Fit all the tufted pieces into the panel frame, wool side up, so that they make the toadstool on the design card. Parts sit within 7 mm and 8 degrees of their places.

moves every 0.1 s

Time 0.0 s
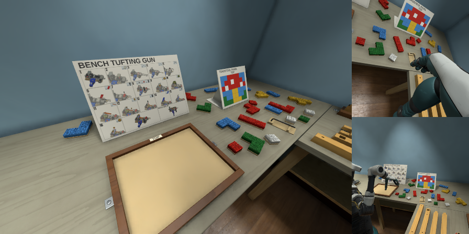C538 R620524278500600500489500599096t515488623i521606624m504606625r487607622l472604602e631544214 E493513

R499497499
E492510
E472535
E449565
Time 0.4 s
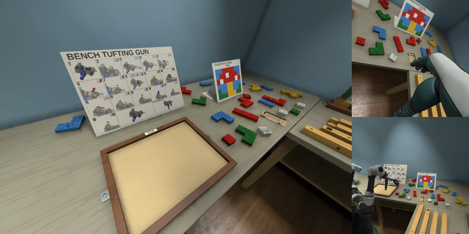C542 R616523285500600500483500599096t515488623i521606624m504606625r487607622l472604602e631542222 E490518

E433585
E435582
E454558
hold
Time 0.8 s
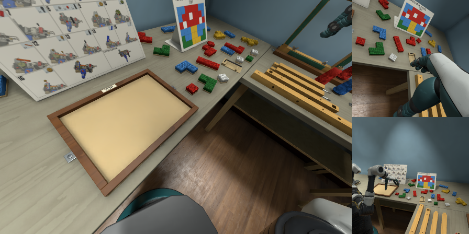C557 R598516313500600500461500592096t515488623i521606624m504606625r487607622l472604602e627536255 E475536

hold
hold
hold
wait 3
R498498501500499500500
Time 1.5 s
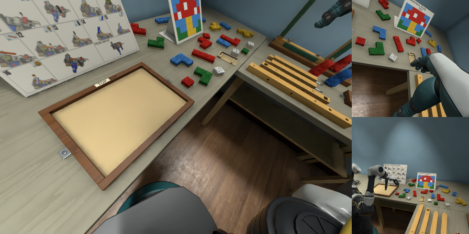C558 R596516316500600500459500591096t515488623i521606624m504606625r487607622l472604602e626535257 E474538

R494502505500497499500
R488508512500493499500
R481514520499488499500
R475520526499485498500
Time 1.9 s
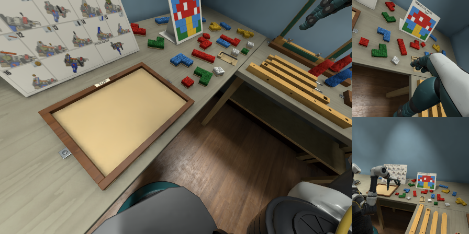C558 R592520321501600499450501587096t515488623i521606624m504606625r487607622l472604602e624538263 E474538

R470526529500483498500
R465530530500481499500
R462533527500480500500
R459536526500479500500
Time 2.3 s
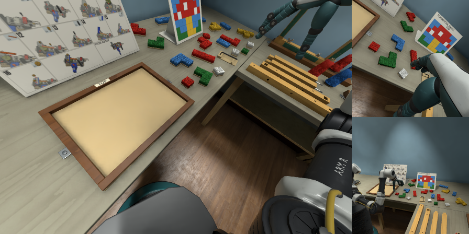C558 R578534334503600499428503570096t515488623i521606624m504606625r487607622l472604602e616548277 E474538

R460536522500480501500
R462533517500482502500
R467528513501485502500
R474522508501489502500
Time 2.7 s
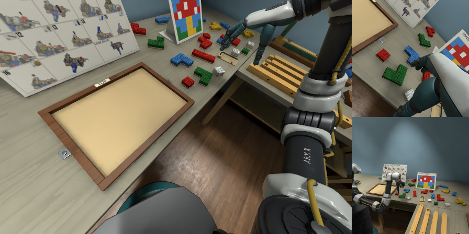C558 R562549342501600499412502548096t515488623i521606624m504606625r487607622l472604602e606560287 E474538

R481515504501492501500
R489507502501496501500
hold
hold
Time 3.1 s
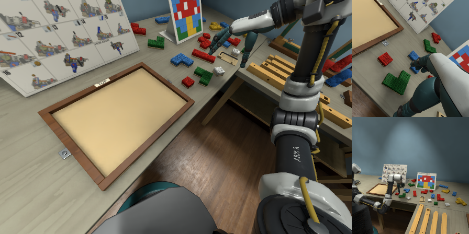C558 R557554344500600500409500541096t515488623i521606624m504606625r487607622l472604602e603564288 E474538

R500498498500500500500
hold
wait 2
R500497498
R499496497
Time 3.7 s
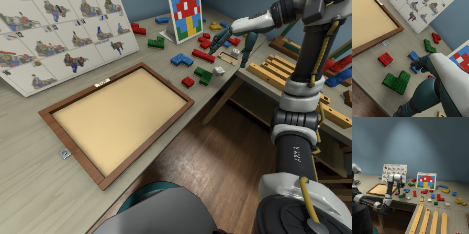C558 R557554343500600500409500541096t515488623i521606624m504606625r487607622l472604602e603564288 E474538

hold
hold
R500498499
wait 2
Ri501500500r500494501l500499500
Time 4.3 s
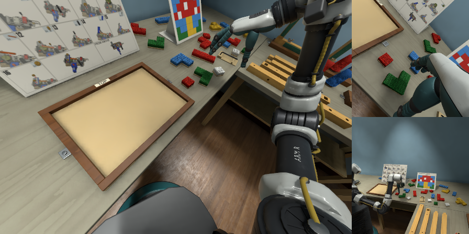C558 R557553343500600500409500541096t515488623i521606624m504606625r487607622l472604602e603564288 E474538

Ri502500500m501500500r500467498l502482507
Rm502500500r502439474l505451500
Ri502500500m502500500r502446453l507438474
Rr504471452l505458454
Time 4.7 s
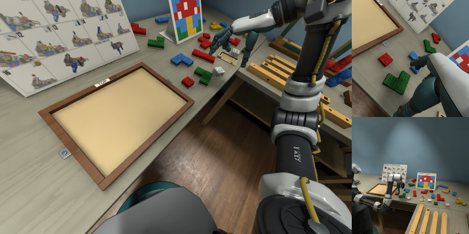C558 R557553343500600500409500541096t515488623i523605624m506606625r489546596l475553601e603564288 E474538

Rr502493474
Rr500499492l501500481
Rr500500495l501500493
Rt500510501i500486501m500489500
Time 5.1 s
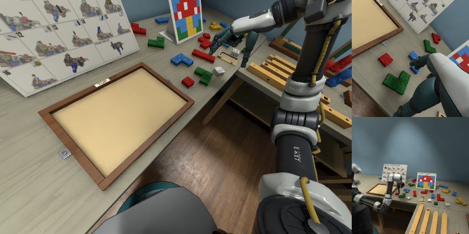C558 R557553343500600500409500541096t515488623i524605624m506606625r490540570l479539561e603564288 E474538

Rt500512501i500485501m500488500
R499498498t500514501i500488500m500488500
Rt500512500i500489500m500488500r500500499
Rt500513500i500488500m500488500
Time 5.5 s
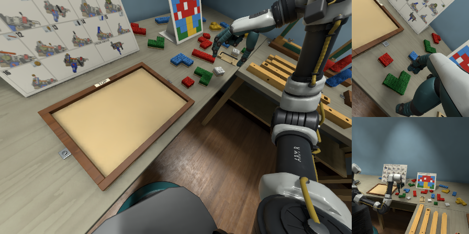C558 R556553343500600500409500541071t515503625i524588625m506591625r490540567l479539560e603564288 E474538

Rt500511500i500495500m500488500
Rt500504500i500496500m500495500
Rt500503500m500496500
hold
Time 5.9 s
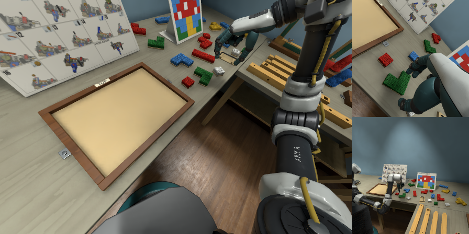C558 R556553343500600500409500541053t515513624i524580626m506581625r490540566l479539560e603564288 E474538

Rt500511499i499494499m500494499r500501498l500501498
Rt500502500i500498500m500498500r500501500l500501500
Rt500499500i500501500m500501500l500500501
Rr500500501
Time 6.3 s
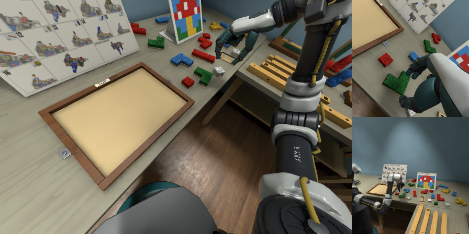C558 R556553343500600500409500541045t515517624i524577625m506577625r490541566l479539559e603564288 E474538

hold
hold
hold
B496496508
B488489523
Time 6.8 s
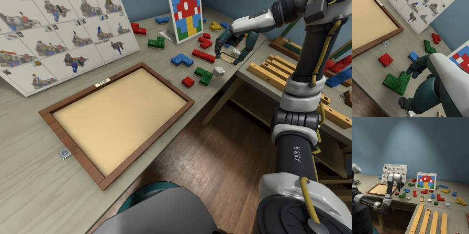C558 R557553343500600500409500541049t515515624i524579625m506579625r490540566l479539560e604564288 E474538

B480480539
B474474550
B470470556
B470470558
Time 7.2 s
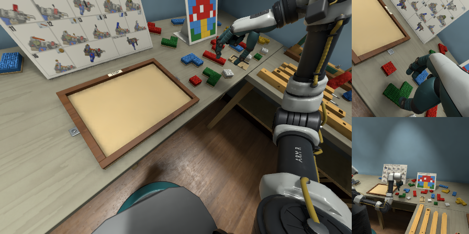C558 R557553343500600500409500541049t515515624i524579625m506579625r490540566l479539560e604563289 E474538

B474474552
B480479541
B488487525
hold
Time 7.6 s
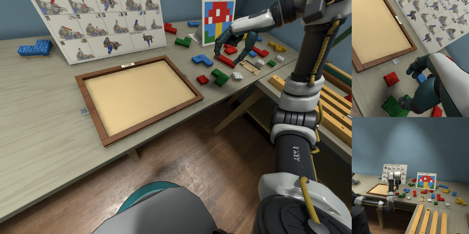C558 R556553343500600500409500541049t515515624i524579625m506579625r490540566l479539560e602564289 E474538

hold
R498498499
hold
hold
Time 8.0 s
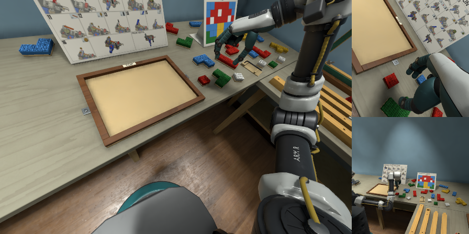C558 R556553343500600500409500541049t515515624i524579625m506579625r490540566l479539560e603564288 E474538

hold
hold
hold
hold
R500499499
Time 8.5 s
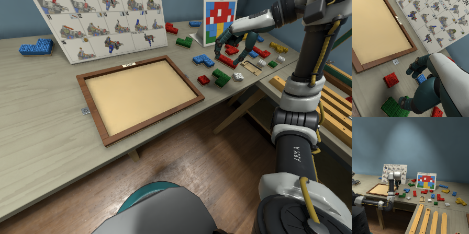C558 R556553343500600500409500541049t515515624i524579625m506579625r490540566l479539560e603564288 E474538

Re502498497
Re503496495
R499498498e503493493
Re504493492
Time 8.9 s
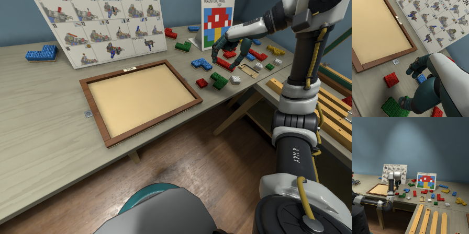C557 R555558345500600500409500541049t515515624i524579625m506579625r490540566l479539560e603566289 E474538

Re504491491
R500500499e504490490
Re504489489
Re503488489
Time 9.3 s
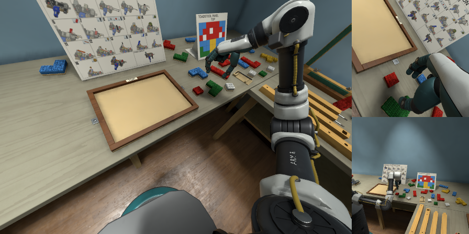C555 R552567350500600500408500540049t515515624i524579625m506579625r490540566l479539560e603571290 E474538

Re502488489
Re501489489
R499500499e500490490
Re499490491
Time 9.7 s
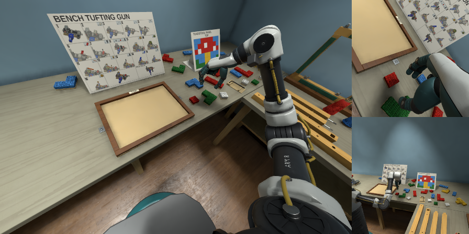C553 R549578356500600500408500540049t515515624i524579625m506579625r490540566l479539560e601576291 E474538

Re498490491
Re497490491
Re496490491
Re496490491
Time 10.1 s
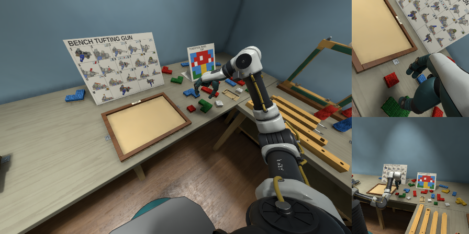C550 R545592363500600500408500539049t515515624i524579625m506579625r490540566l479539560e597586295 E474538

Re495490491
Re494490492
R499498498e494490492
Re494490492
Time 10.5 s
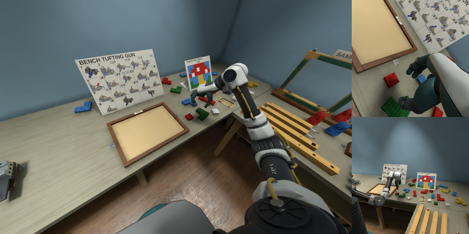C547 R542604369500600500408500538049t515515624i524579625m506579625r490540566l479539560e592593297 E474538

R500498499e493490493
Re493490493
Re493490493
Re494491494
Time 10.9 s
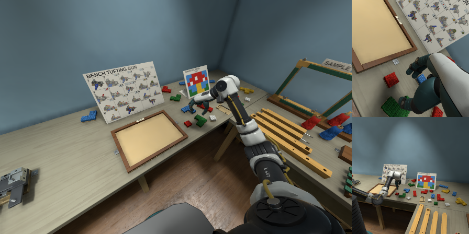C545 R539615374500600500408500538049t515515624i524579625m506579625r490540566l479539560e587600299 E474538

Re496493495
Re497494497
R499496499
Re499495499
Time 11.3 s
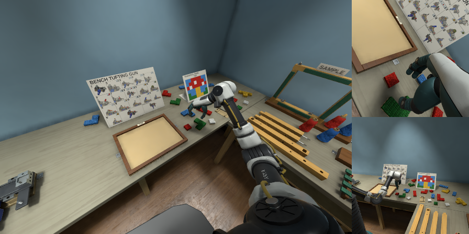C544 R538619376500600500408500538049t515515624i524579625m506579625r490540566l479539560e584602299 E474538

hold
hold
hold
hold
hold
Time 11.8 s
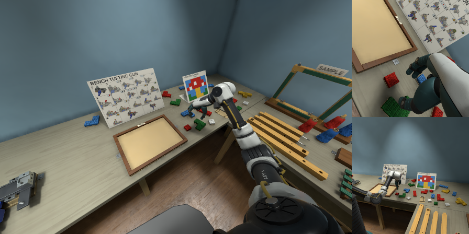C544 R538620376500600500408500538049t515515624i524579625m506579625r490540566l479539560e584602299 E474538

R503498500500503500500
R506499501500506500500
R511501504500510500500
R515503506500514500500
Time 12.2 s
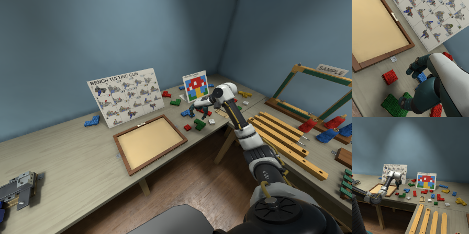C544 R541621377500600500411500546049t515515624i524579625m506579625r490540566l479539560e586601298 E474538

R519504507500517500500
R520504508501517500500
R520504508501518500500
R519504508500518500500
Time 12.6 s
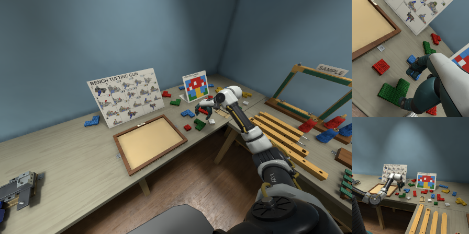C544 R549624381499600500426500567049t515515624i524579625m506579625r490540566l479539560e592599294 E474538

R520504508500518499500
R520505508500518499500
R520504508501518500500
R520504508501519500500
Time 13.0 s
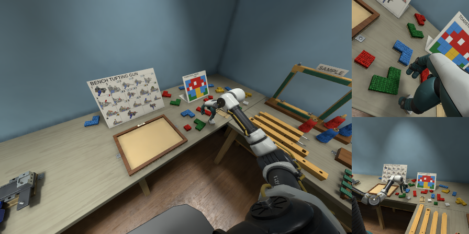C544 R558626385500600500446500584049t515515624i524579625m506579625r490540566l479539560e595599292 E474538

R520504508500519500500
R519505508500518500500
R519504508500517499500
R517503507500515499500
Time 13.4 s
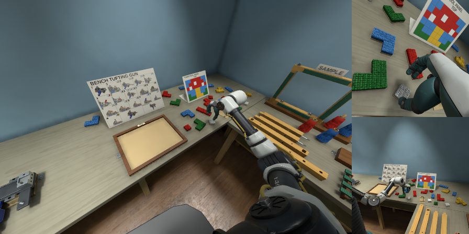C544 R567629389500600500471500596049t515515624i524579625m506579625r490540566l479539560e595600291 E474538

R513502505500512499500
R508501502501508500500
R504499500
R501498499
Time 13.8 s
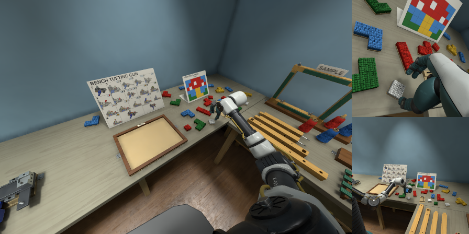C544 R571631391500600500484500599049t515515624i524579625m506579625r490540566l479539560e594601291 E474538

hold
hold
hold
R500502500
R500507500
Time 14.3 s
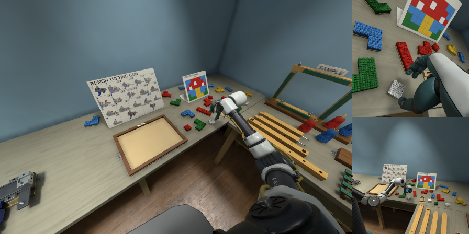C544 R571631391500600500483500599049t515515624i524579625m506579625r490540566l479539560e594601291 E474538

R500514501500501500500
R500517502
R500515501
R500510500
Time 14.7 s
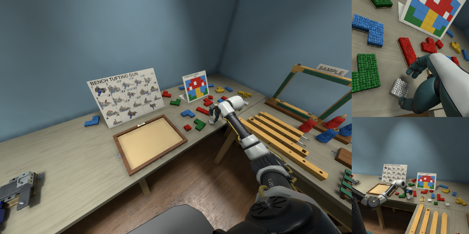C544 R571638392499600500484500599049t515515624i524579625m506579625r490540566l479539560e590605291 E474538

R500505499
hold
hold
hold
R500503499
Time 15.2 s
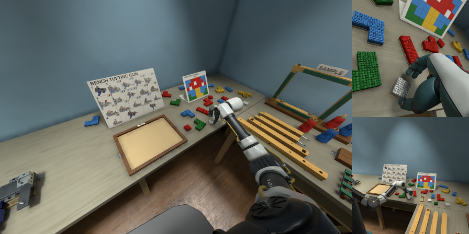C544 R571640393500600500484500599049t515515624i524579625m506579625r490540566l479539560e590606290 E474538

R500509499
R500512499
R499512499t500506500i500495500m500495500
R499508499
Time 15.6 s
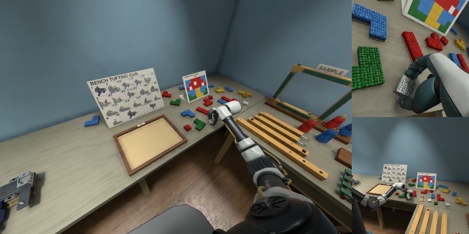C544 R571646393500600500484500599044t515518624i524576625m506577625r490540566l479539560e588608290 E474538

R500503498i500495500m500495500
R500500498t500504500i500495500m500495500
Rt500504500i500495500m500495500
Rt500499500i500498500m500495500
R499497499t500505499i500498499m500498499r500500499l500500499
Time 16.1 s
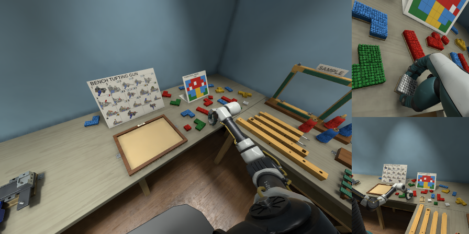C544 R571647393500600500484500599036t515521625i524572626m506572626r490540566l479539560e588608289 E474538

R499491499t501512498i499496499m500497499r500500497l500500497
R499482499t501518496i499494499m500495498l501500497
R498471499i499493499m500494498r500500497
R495465497i499491498m500492497r500500497l501501497
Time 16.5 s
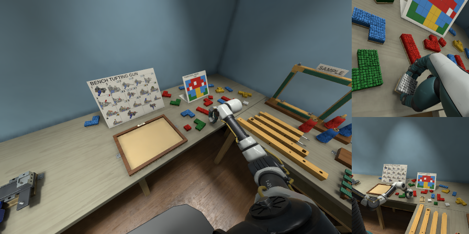C544 R571641393500600500484500599034t515523624i524572625m506572625r490540563l479539557e590606290 E474538

R484466495500498500500m500491497r500500497
R472471492500495500500r500500497l500500498
R460482490500494500500r500500497l500500498
R454491489500493500500
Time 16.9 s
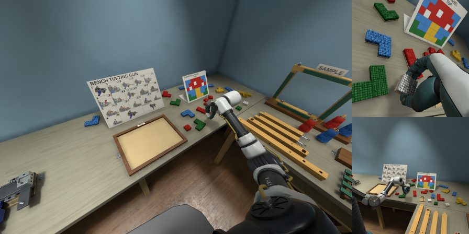C544 R560629390500600500479500598034t515522624i523571625m506571625r490540560l479540554e587606293 E474538

R450497488499492500500r500501497l500501498
R449499487500491500500
R449501487500492500500
R449501487500492500500r499501499l500501499
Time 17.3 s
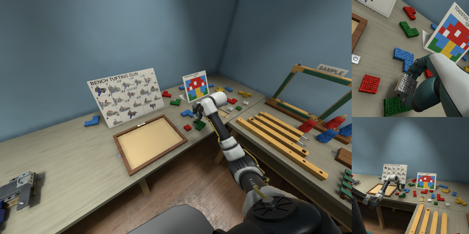C544 R539630385500600500467500594034t515522624i523571625m506571625r490541557l479541552e570616294 E474538

R449500487500492500500
R448500487500492500500
R449500487500492500500r500501499
R450501487500492500500
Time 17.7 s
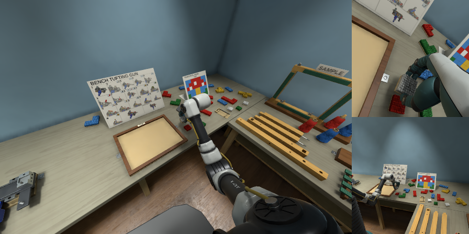C544 R517630380500600500456500590034t515522624i523571625m506571625r490542556l478542551e549622293 E474538

R450501487500492500500
R450501487500492500500
R453501488500492500500
R458503489500493500500
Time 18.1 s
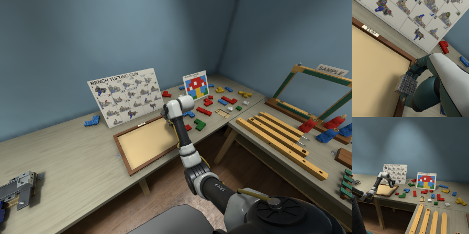C544 R496632375500600500446500584034t515522624i523571625m506571625r490542556l478542551e528623290 E474538

R470505492500495500500
R482506495500497500500
R491503497
hold
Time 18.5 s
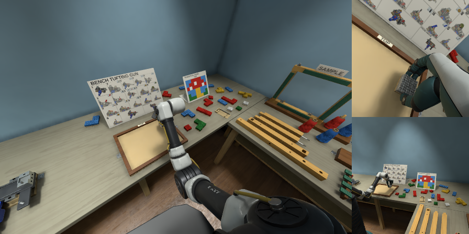C544 R487634372500600500441500581034t515522624i523571625m506571625r490542556l478542551e520623287 E474538

hold
hold
R501501498
R502504498
R502505498
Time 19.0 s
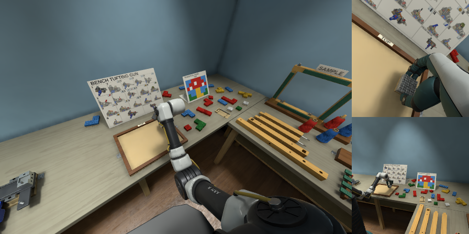C544 R488636372500600500441500581034t515522624i523571625m506571625r490542556l478542551e521624286 E474538

R502505498
hold
hold
hold
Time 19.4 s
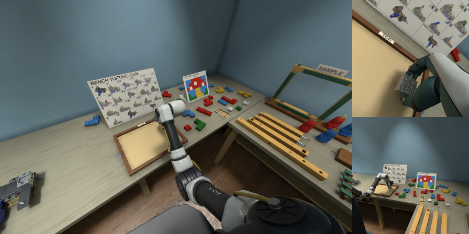C544 R488637372500600500441500581034t515522624i523571625m506571625r490542556l478542551e522624286 E474538

R499501499
R499504499
R499506498
R500506498
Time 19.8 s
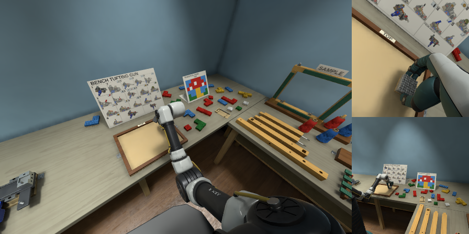C544 R488640372500600500441500581034t515522624i523571625m506571625r490542556l478542551e522625285 E474538

R500507498
R500508499
R499509499
R499508499t501512498i500494499m499494499
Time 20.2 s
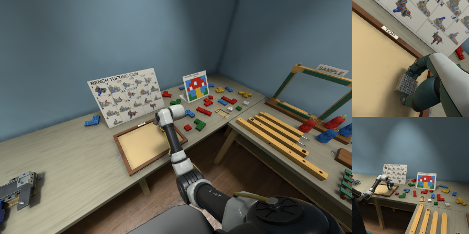C544 R488644372500600500441500581034t515522624i523571625m506571625r490542556l478542551e523626283 E474538

R499504499t500504500i500498500m500498500
R500500499t500499500i500501500m500501500
Rt500497500i500503500m500503500
Rt500496500i500505500m500505500
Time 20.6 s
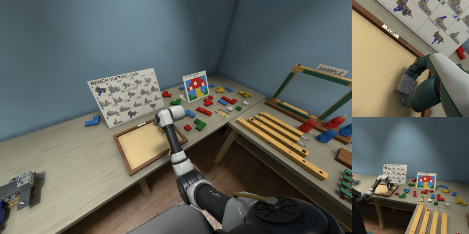C544 R488645372500600500441500581039t515520624i524574625m506574625r490542556l478542551e523626283 E474538

Rt500496500
Rm500503500r500498502l500499502
Rr500498506l500499503
Ri500501500l501497504
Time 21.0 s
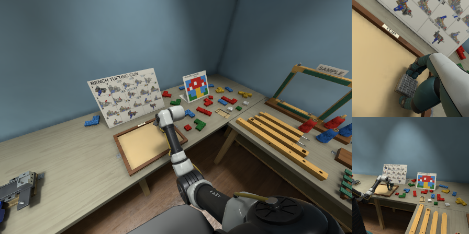C544 R488645372500600500441500581046t515517624i524577625m506577625r490540560l478540554e523626283 E474538

Rl501499505
Rr500500502
Rr500500502l500500503
Rr500500502
Rr500500502l500500502
